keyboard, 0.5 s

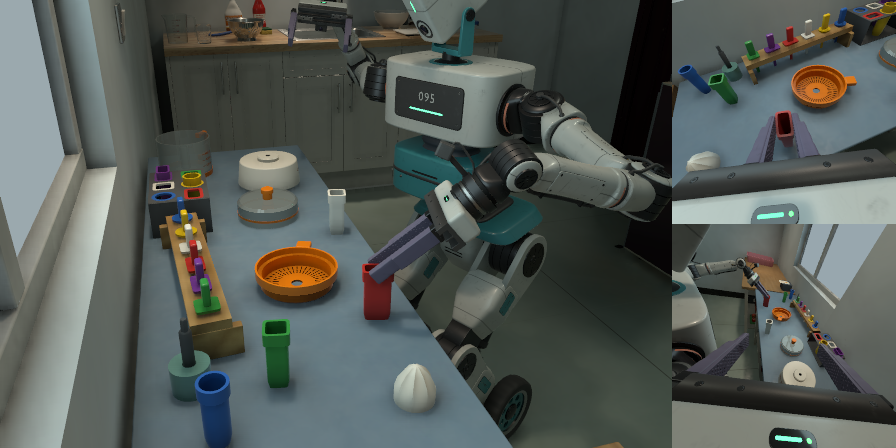R -45 208 1515, -6 42 -90, -99 -11 2, 128. L 67 453 798, -75 66 0, 0 0 100, 29. Base. Camera 546, 0 43 90, 100 0 0

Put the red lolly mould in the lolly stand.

L> d7 r84 s2 e1 x28
